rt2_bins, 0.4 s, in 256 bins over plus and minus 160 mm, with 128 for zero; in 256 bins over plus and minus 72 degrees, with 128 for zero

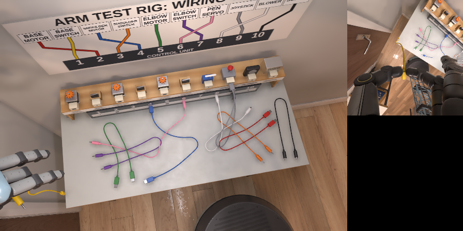R 481 673 495, 2 -5 -100, 41 -91 6, 5, tips 0 -17 159, 30 98 175, 0 11 159, -30 98 176. Base. Camera 362 338 1157, 28 -8 -96, -27 -96 0

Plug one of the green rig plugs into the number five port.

0 128 128 128 128 128 128 255 128 128 128 128 128 128 128 128 128 128 128 128 128 128 128
